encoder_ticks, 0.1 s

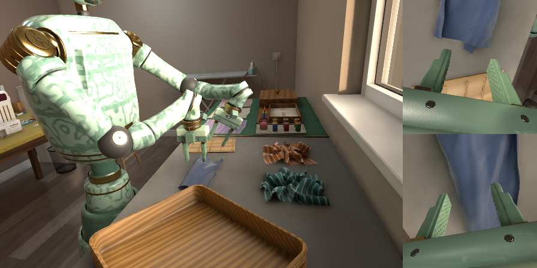R joints 39 0 -60 89 78 -129 20, 379 41 61, 0 4 -100, 100 1 0, 55. L joints 50 22 -48 73 124 -140 4, 436 160 86, -45 -19 -87, -89 2 46, 50. Torso joints 370. Base. Camera 670 -792 454, -28 90 -33, 96 27 -8
2496,2050,1364,3057,2934,581,2274,55,2616,2300,1503,2873,3460,452,2089,50,370,0,0,2048

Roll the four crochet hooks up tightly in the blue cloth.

2495,2043,1360,3049,2922,591,2268,55,2622,2298,1497,2860,3476,448,2092,50,370,0,0,2048
